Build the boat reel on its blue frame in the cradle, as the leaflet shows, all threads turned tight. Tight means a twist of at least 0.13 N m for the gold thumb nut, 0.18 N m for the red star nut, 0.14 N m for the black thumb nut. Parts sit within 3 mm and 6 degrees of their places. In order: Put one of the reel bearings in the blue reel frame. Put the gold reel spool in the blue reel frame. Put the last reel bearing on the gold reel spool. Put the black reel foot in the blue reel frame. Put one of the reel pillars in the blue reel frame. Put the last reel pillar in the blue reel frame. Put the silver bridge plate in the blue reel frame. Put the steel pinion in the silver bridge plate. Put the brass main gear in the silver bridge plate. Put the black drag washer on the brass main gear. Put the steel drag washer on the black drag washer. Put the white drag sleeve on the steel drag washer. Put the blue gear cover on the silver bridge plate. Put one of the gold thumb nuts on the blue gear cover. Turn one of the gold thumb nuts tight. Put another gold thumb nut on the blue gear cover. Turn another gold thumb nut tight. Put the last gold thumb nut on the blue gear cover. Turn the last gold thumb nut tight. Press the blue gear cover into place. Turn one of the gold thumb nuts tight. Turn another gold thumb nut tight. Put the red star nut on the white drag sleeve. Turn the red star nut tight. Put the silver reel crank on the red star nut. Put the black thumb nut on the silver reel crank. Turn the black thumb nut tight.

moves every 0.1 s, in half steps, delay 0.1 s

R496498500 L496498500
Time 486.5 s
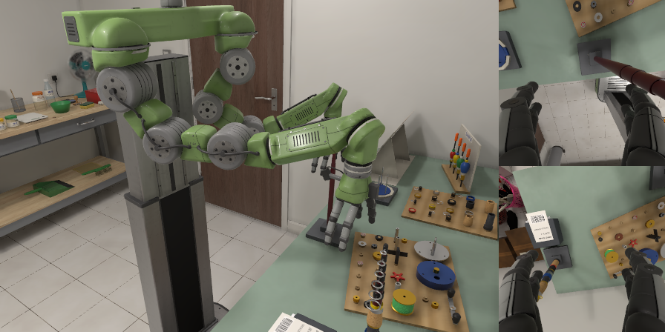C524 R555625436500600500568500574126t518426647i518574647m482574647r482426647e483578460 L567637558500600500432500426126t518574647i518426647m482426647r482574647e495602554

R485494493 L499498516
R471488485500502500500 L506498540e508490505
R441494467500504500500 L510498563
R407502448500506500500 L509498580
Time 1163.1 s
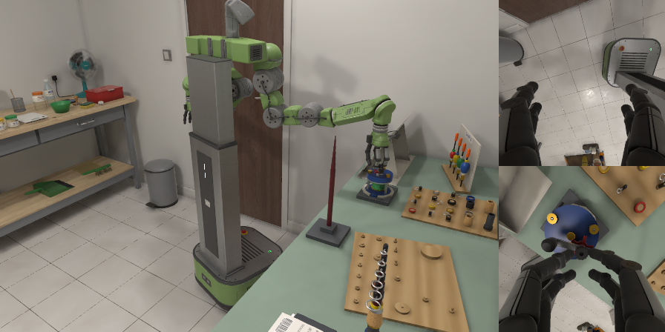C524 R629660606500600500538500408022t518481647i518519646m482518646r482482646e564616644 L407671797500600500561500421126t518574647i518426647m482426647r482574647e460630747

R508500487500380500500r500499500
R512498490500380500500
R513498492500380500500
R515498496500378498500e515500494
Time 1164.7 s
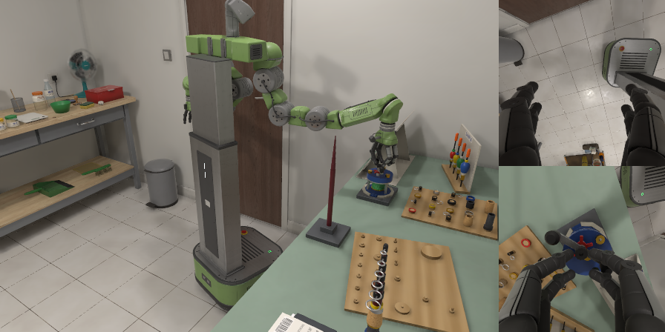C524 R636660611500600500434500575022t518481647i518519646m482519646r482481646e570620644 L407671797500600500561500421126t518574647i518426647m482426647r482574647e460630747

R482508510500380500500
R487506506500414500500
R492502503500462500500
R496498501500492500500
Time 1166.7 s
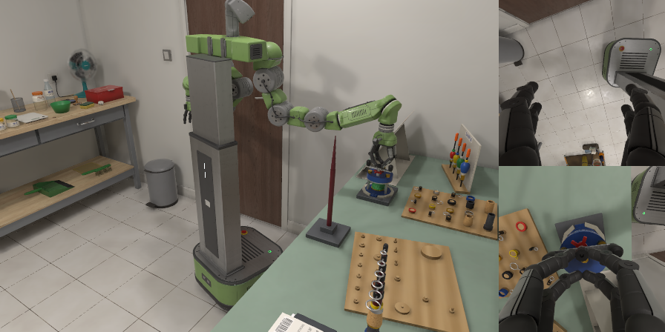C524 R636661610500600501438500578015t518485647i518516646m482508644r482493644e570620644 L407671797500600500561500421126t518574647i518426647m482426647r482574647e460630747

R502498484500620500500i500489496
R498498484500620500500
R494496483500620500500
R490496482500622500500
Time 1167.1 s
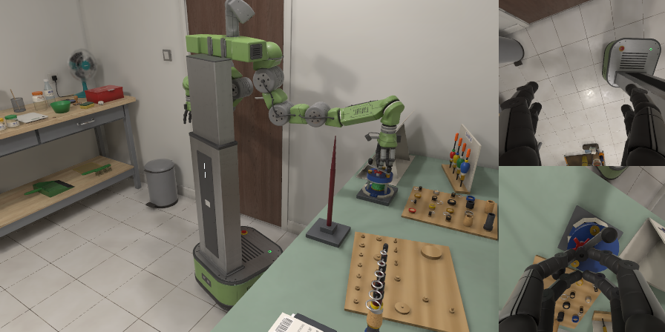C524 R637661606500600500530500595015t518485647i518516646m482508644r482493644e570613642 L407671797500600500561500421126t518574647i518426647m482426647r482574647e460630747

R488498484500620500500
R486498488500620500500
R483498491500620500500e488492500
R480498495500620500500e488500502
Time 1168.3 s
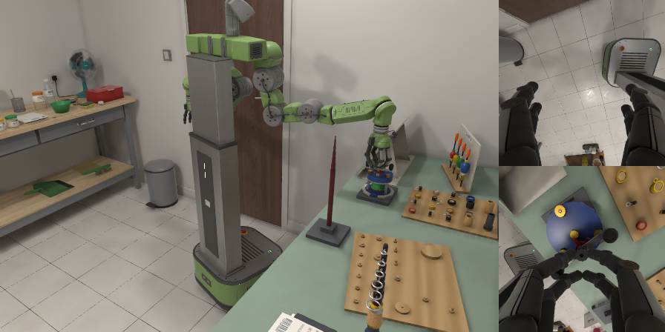C524 R629661606500600500534500406015t518485647i518516646m482508644r482493644e563611645 L407671797500600500561500421126t518574647i518426647m482426647r482574647e460630747

R497496518500620500500e497500510
R501496518500620500500e499496510 Le500504500
R504498517500614500500e501500506
R503496510500574500500e503504505
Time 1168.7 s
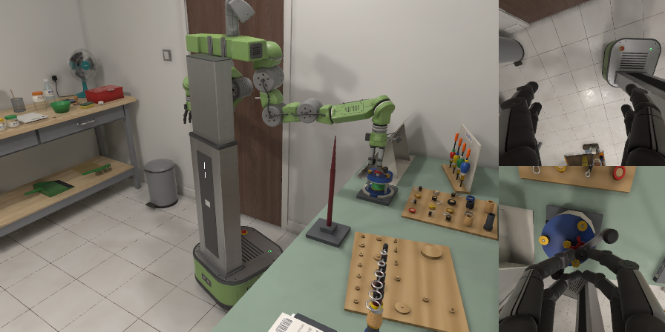C524 R629661610500600500451500413015t518485647i518516646m482508644r482493644e562611646 L407671797500600500561500421126t518574647i518426647m482426647r482574647e460630747

Re502504502
Rt500507497i501491497m500500501r500500499
Rt500505498i501494498m500503501r500497501
Ri501495498
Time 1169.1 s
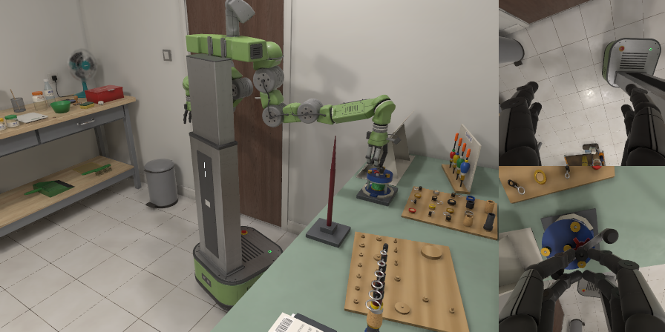C524 R629661611500600500433500426015t518484647i518516647m482508644r482493643e562611647 L407671797500600500561500421126t518574647i518426647m482426647r482574647e460630747

hold
Ri501494498r500498501
hold
hold
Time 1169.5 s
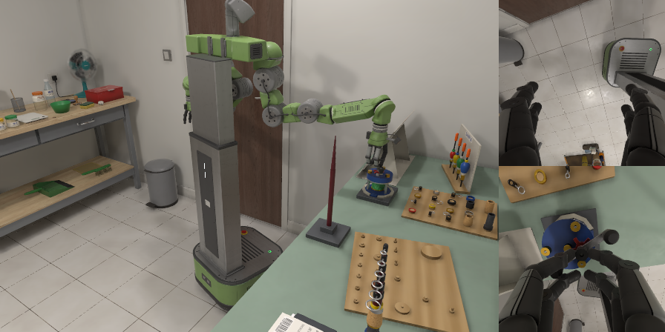C524 R629661611500600500433500426016t518484647i518516647m482510645r482490645e562611647 L407671797500600500561500421126t518574647i518426647m482426647r482574647e460630747

R496496501t500502499i500497499
Rt500501500i500500501r500501500
Rt500499500i500501500m500501500r500499500
Rt500498500i500502500m500502500r500498500
Rt500498500i500502499m500503500r500497500
Rt500498500i500503500m500503500r500497500
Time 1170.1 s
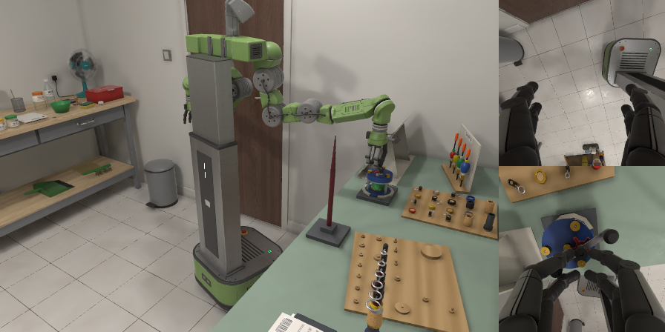C524 R629661611500600500433500426020t518482647i518518647m482511645r482489645e562611647 L407671797500600500561500421126t518574647i518426647m482426647r482574647e460630747

Ri500501500m500504501r500496501
Rm500504501r500495501
R496496497500476500500t500500499m500504501
R493490491500430500500m500503501r500496501
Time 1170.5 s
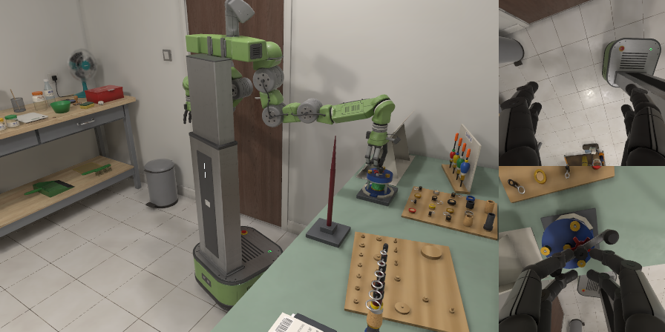C524 R629661611500600500434500425023t518480647i518519647m482515645r482485646e562611647 L407671797500600500561500421126t518574647i518426647m482426647r482574647e460630747

R490490484500394500500m500503501
R492494483500380500500
R496498483500378500500e508524487 Le500498500
R500498484500378500500
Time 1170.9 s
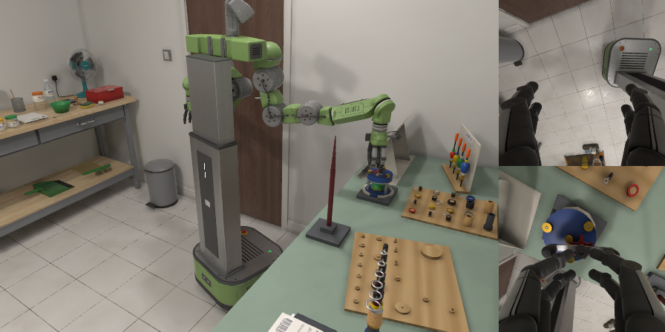C524 R628660607500600500502500400022t518481646i518519647m482518646r482482646e563613645 L407671797500600500561500421126t518574647i518426647m482426647r482574647e460630747

R504498484500380500500
R508496485500380500500
R512498488500380500500
R513498492500380498500
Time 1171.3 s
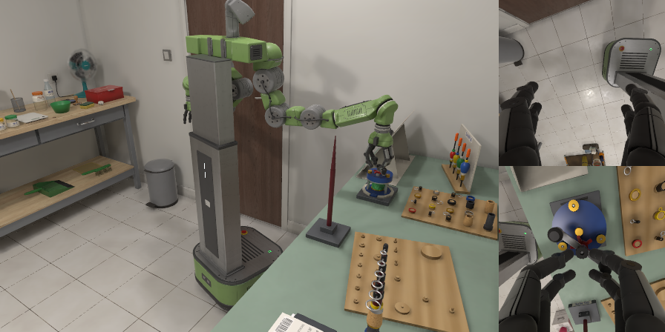C524 R630660604500600500584500446022t518481646i518519647m482519646r482482646e566617642 L407671797500600500561500421126t518574647i518426647m482426647r482574647e460630747

R515498496500378498500
R516498500498380500500e513502494
R518498505498380500500e514496498
R515498508500380500500
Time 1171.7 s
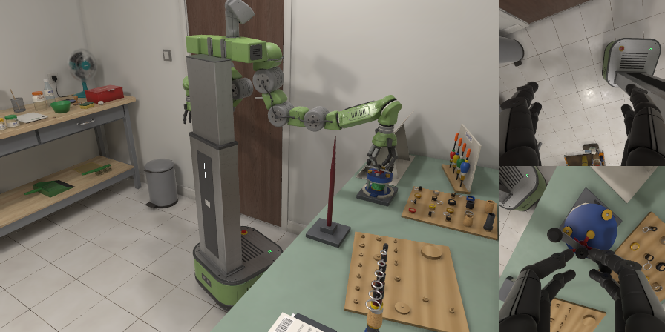C524 R634660603500600500598500518022t518481646i518519647m482519646r482482646e569619641 L407671797500600500561500421126t518574647i518426647m482426647r482574647e460630747

R513498510500380500500e508500501
R510496512500378498500e505498505
R508498515500378498500
R503498519500380500500e501504508
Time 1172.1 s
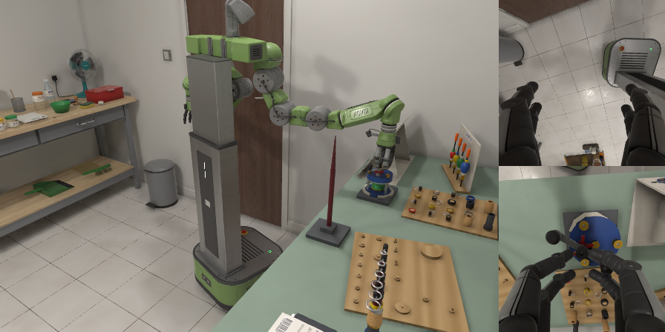C524 R636660605500600500549500587022t518481646i518519647m482519646r482482646e571618641 L407671797500600500561500421126t518574647i518426647m482426647r482574647e460630747

R501498520498380500500e499500510
R497498520498380500500e496500512
R491500519500378500500e492502511
R488498516500378500500
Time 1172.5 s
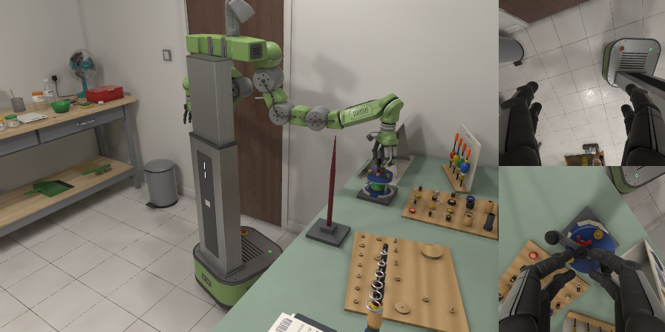C524 R636660610500600500456500590022t518481646i518519647m482519646r482482646e571619644 L407671797500600500561500421126t518574647i518426647m482426647r482574647e460630747

R486500514500380500500
R482506512500380500500
R485504506500406500500
R492504503500452500500
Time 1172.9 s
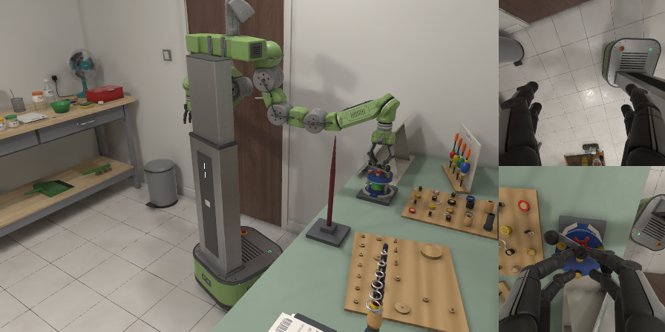C524 R634661612500600500405500530022t518481646i518519647m482519646r482482646e569623645 L407671797500600500561500421126t518574647i518426647m482426647r482574647e460630747

R496500501500486500500
R498498502
hold
Rt500504500i500495500m500496500r500504500
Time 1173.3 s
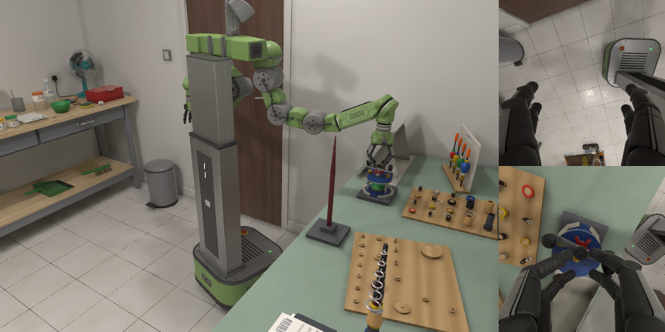C524 R634661612500600500403500524022t518481646i518519647m482519646r482482646e569624645 L407671797500600500561500421126t518574647i518426647m482426647r482574647e460630747

hold
Rt500504500i500495500m500496500r500505500
Rt500501500i500497499m500499500r500502500
Rt500504498i500492497m500495498r500505498
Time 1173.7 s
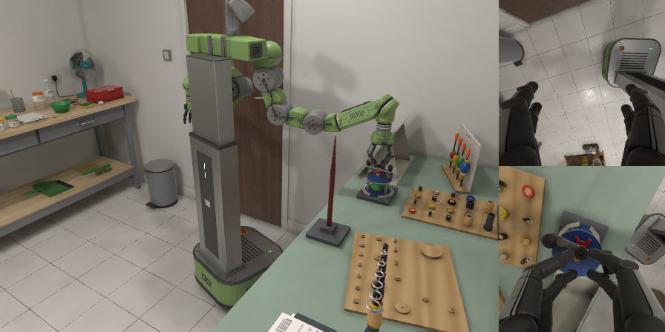C524 R634661612500600500403500524017t518483647i518516647m482515646r482486646e569624645 L407671797500600500561500421126t518574647i518426647m482426647r482574647e460630747

Rt500507497i500489495m500492496r500507496
R500498498500518500500i500490496r500507497
R507498495500562500500t500508497i500489496m500494498r500506498
R511498492500602500500
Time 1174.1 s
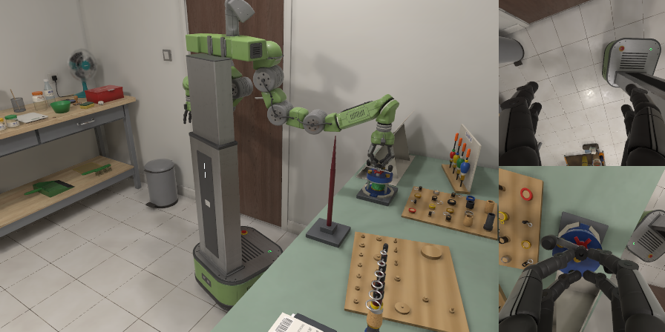C524 R634661612500600500406500534015t518484646i518515646m482508643r482492643e569624645 L407671797500600500561500421126t518574647i518426647m482426647r482574647e460630747

R512498490500618500500t500507498
R508496485500620500500
R504496484498620498500
R503498482498622498500
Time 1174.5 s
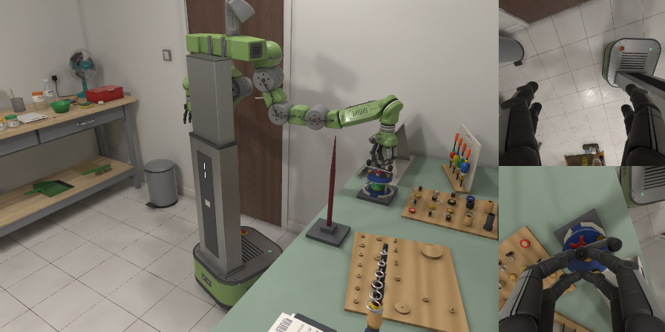C524 R637661609500600500472500596015t518484646i518515647m482507643r482493643e570617643 L407671797500600500561500421126t518574647i518426647m482426647r482574647e460630747

R497498481500620500500
R492496483500620500500
R490498484500620500500
R486498486500620500500
